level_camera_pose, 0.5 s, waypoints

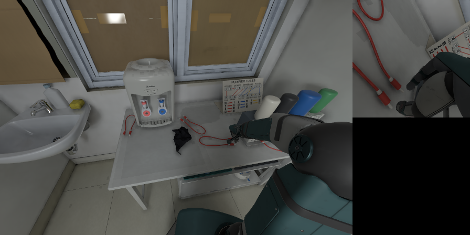R 359 578 457, 31 95 2, -5 0 100, 14, tips 15 27 124, 15 67 125, 6 43 75. Base. Camera 1397, 0 66 75, 100 0 0
R590644364531595502495500600014t500500500i500500500m500500500 B500500500

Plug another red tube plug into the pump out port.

R589644364521598498508500600013
